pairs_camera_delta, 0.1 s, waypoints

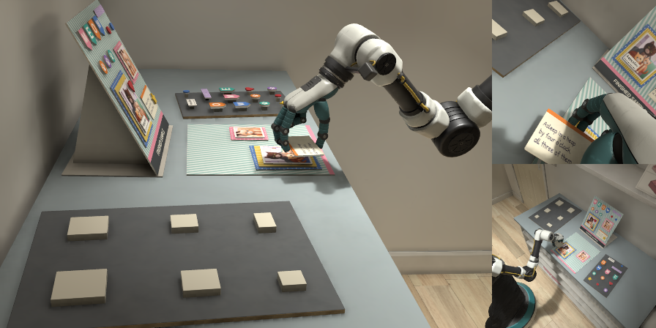R 115 -43 1241, -4 92 39, -97 6 -22, 56, tips 16 11 125, 24 83 126, 7 82 125, -10 42 59, -21 41 53. Base. Camera 506, 4 -92 -39

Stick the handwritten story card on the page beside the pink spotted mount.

position x=+0 y=+0 z=+2 rotation rx=-0.2 ry=+0.1 rz=+0.2 grip=-14 thumb thumb_x=+0 thumb_y=+6 thumb_z=+0 index index_x=-1 index_y=-4 index_z=+0 middle middle_x=+0 middle_y=-2 middle_z=-1 ring ring_x=+0 ring_y=+0 ring_z=+0 little little_x=+1 little_y=+0 little_z=+1 | base forward=-2 left=-15 turn_left=-1.1
